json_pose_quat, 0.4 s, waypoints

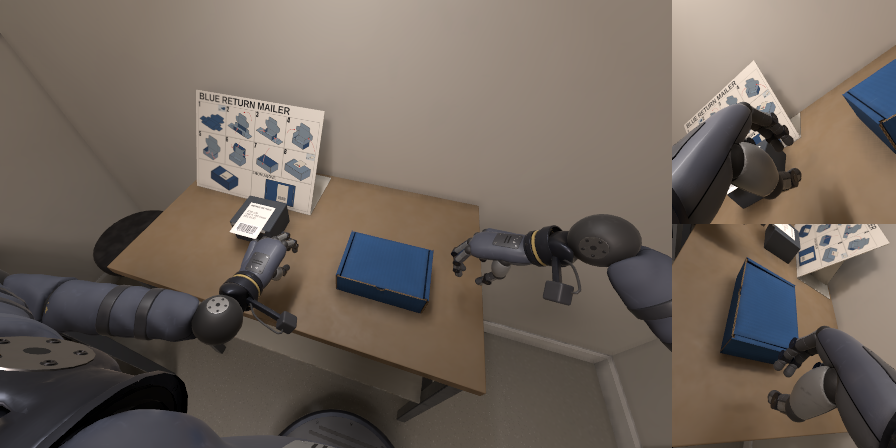R 485 -159 123, 3 0 -100, 38 93 1, 24, tips 15 28 125, 24 67 125, 6 67 125, -10 40 66, -21 39 59. L 422 229 101, 56 0 -83, -83 0 -56, 29, tips 15 -25 125, 23 -69 125, 6 -69 125, -10 -41 66, -21 -39 60. Base. Head 17 49. Camera 125 23 613, 63 20 -75, 30 -96 0
{"right": {"position": [0.485, -0.159, 0.123], "rotation": [0.014, 0.192, 0.981, 0.004], "gripper": 0.024, "thumb": [0.015, 0.028, 0.125], "index": [0.024, 0.067, 0.125], "middle": [0.006, 0.067, 0.125], "ring": [-0.010, 0.040, 0.066], "little": [-0.021, 0.039, 0.059]}, "left": {"position": [0.422, 0.229, 0.101], "rotation": [0.207, -0.675, 0.677, -0.208], "gripper": 0.029, "thumb": [0.015, -0.025, 0.125], "index": [0.023, -0.069, 0.125], "middle": [0.006, -0.069, 0.125], "ring": [-0.010, -0.041, 0.066], "little": [-0.021, -0.039, 0.060]}, "base": [0.000, 0.000, 0.000], "head": [0.301, 0.852]}

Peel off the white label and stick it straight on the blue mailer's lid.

{"right": {"position": [0.515, -0.137, 0.128], "rotation": [0.001, 0.112, 0.994, 0.001], "gripper": 0.026, "thumb": [0.015, 0.026, 0.125], "index": [0.024, 0.068, 0.126], "ring": [-0.010, 0.041, 0.065]}, "left": {"position": [0.420, 0.369, 0.085], "rotation": [0.335, -0.621, 0.624, -0.336], "gripper": 0.028, "thumb": [0.015, -0.024, 0.124]}}
